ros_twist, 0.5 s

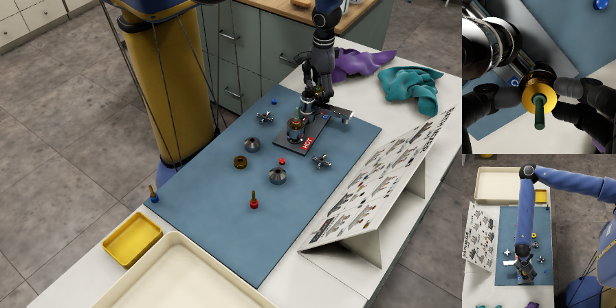R 598 111 92, 0 0 -100, -88 47 0, 32, tips 0 -30 159, 15 25 160, -15 26 160. Camera 1189 -670 885, -54 39 -74, 64 76 -7

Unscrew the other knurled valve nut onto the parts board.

twist: {linear: {x: 0.001, y: 0.000, z: 0.000}, angular: {x: 0.00, y: 0.00, z: 0.80}}
gripper: {position: 0.016}
thumb: {thumb_x: 0.000, thumb_y: 0.010, thumb_z: -0.003}
index: {index_x: 0.000, index_y: -0.001, index_z: -0.003}
middle: {middle_x: 0.000, middle_y: -0.001, middle_z: -0.002}
